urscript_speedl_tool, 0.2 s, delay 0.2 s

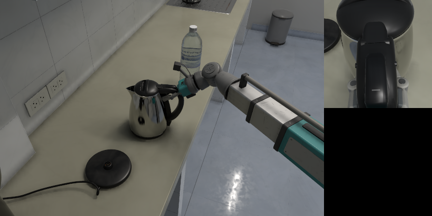R 14 637 799, -86 51 2, 3 0 100, 23. Camera 797, 0 66 75, 100 0 0

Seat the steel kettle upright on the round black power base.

speedl(in_tool([0.095, -0.003, -0.062, 0.00, 0.06, 0.01]), a=5)
rq_move(254)
